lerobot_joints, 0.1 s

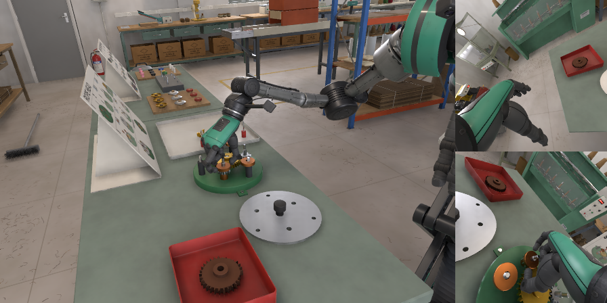R joints 3 43 26 101 53 -75 -14, 464 -493 48, 0 0 -100, 100 4 0, 27, tips 16 18 107, 16 76 108, 6 45 62, -10 42 57, -22 42 51. L joints 105 29 -78 115 65 -98 82, 461 1 264, 0 0 -100, -100 0 0, 96, tips 15 12 123, 21 -106 124, 4 -106 125, -13 -107 122, -28 -104 102. Torso joints 234. Camera 891 87 468, -54 -71 -46, -77 63 -6
{"right_j1.pos": 2.6, "right_j2.pos": 42.9, "right_j3.pos": 26.5, "right_j4.pos": 101.3, "right_j5.pos": 52.7, "right_j6.pos": -75.1, "right_j7.pos": -13.5, "right_grip.pos": 28, "right_thumb_x.pos": 16.2, "right_thumb_y.pos": 18.0, "right_thumb_z.pos": 106.7, "right_index_x.pos": 16.1, "right_index_y.pos": 75.8, "right_index_z.pos": 107.9, "right_middle_x.pos": 6.2, "right_middle_y.pos": 44.9, "right_middle_z.pos": 62.4, "right_ring_x.pos": -10.3, "right_ring_y.pos": 41.7, "right_ring_z.pos": 56.5, "right_little_x.pos": -22.0, "right_little_y.pos": 41.7, "right_little_z.pos": 51.2, "left_j1.pos": 105.0, "left_j2.pos": 28.6, "left_j3.pos": -78.4, "left_j4.pos": 114.9, "left_j5.pos": 64.9, "left_j6.pos": -97.5, "left_j7.pos": 81.9, "left_grip.pos": 100, "left_thumb_x.pos": 15.1, "left_thumb_y.pos": 12.0, "left_thumb_z.pos": 123.1, "left_index_x.pos": 21.1, "left_index_y.pos": -105.7, "left_index_z.pos": 124.2, "left_middle_x.pos": 4.0, "left_middle_y.pos": -106.2, "left_middle_z.pos": 125.3, "left_ring_x.pos": -12.5, "left_ring_y.pos": -106.9, "left_ring_z.pos": 121.6, "left_little_x.pos": -28.1, "left_little_y.pos": -104.4, "left_little_z.pos": 102.2, "t1.pos": 234.0}

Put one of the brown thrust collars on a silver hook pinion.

{"right_j1.pos": 1.5, "right_j2.pos": 43.6, "right_j3.pos": 29.0, "right_j4.pos": 105.4, "right_j5.pos": 53.6, "right_j6.pos": -78.4, "right_j7.pos": -11.4, "right_grip.pos": 31, "right_thumb_x.pos": 16.1, "right_thumb_y.pos": 16.0, "right_thumb_z.pos": 106.7, "right_index_x.pos": 16.1, "right_index_y.pos": 77.7, "right_index_z.pos": 106.9, "right_middle_x.pos": 6.2, "right_middle_y.pos": 44.3, "right_middle_z.pos": 71.1, "right_ring_x.pos": -10.3, "right_ring_y.pos": 40.7, "right_ring_z.pos": 60.4, "right_little_x.pos": -22.0, "right_little_y.pos": 41.2, "right_little_z.pos": 53.6, "left_j1.pos": 105.0, "left_j2.pos": 28.7, "left_j3.pos": -78.3, "left_j4.pos": 115.0, "left_j5.pos": 64.9, "left_j6.pos": -97.6, "left_j7.pos": 82.0, "left_grip.pos": 100, "left_thumb_x.pos": 15.1, "left_thumb_y.pos": 12.0, "left_thumb_z.pos": 123.1, "left_index_x.pos": 21.1, "left_index_y.pos": -105.7, "left_index_z.pos": 124.2, "left_middle_x.pos": 4.0, "left_middle_y.pos": -106.3, "left_middle_z.pos": 125.3, "left_ring_x.pos": -12.5, "left_ring_y.pos": -106.9, "left_ring_z.pos": 121.6, "left_little_x.pos": -28.1, "left_little_y.pos": -104.4, "left_little_z.pos": 102.2, "t1.pos": 234.0}
